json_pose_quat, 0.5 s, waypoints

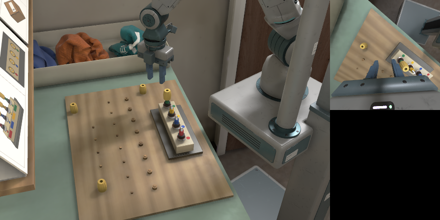R 342 302 132, -1 -1 -100, -94 -35 1, 37. Base. Camera -543 916 867, 63 -46 -63, -59 -81 0
{"arm": {"position": [0.342, 0.302, 0.132], "rotation": [0.005, 0.821, -0.572, 0.000], "gripper": 0.037}, "base": [0.000, 0.000, 0.000]}

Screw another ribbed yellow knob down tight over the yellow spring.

{"arm": {"position": [0.392, 0.299, 0.104], "rotation": [0.004, 0.954, -0.300, -0.004]}}
